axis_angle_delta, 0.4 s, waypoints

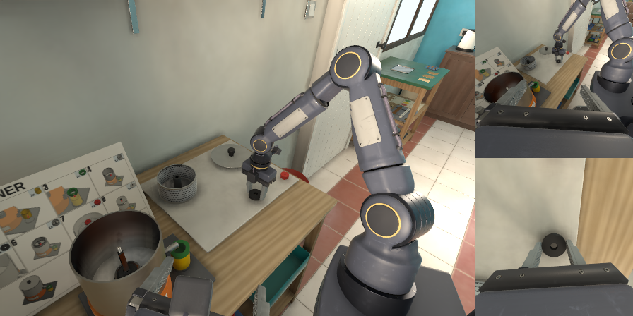R 394 -428 34, 1 0 -100, -91 41 -1, 48. L 364 103 368, 12 -88 -47, -99 -6 -14, 110. Base. Camera 303 266 689, 19 -79 -59, -96 -27 5

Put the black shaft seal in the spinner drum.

right position: 0.2 0.6 5.4; rotation: 0.91 0.16 0.38 0.1; gripper: 4.2
left position: 0.0 0.0 0.0; rotation: -0.45 -0.89 0.06 0.1
base: 0.0 0.0 0.0
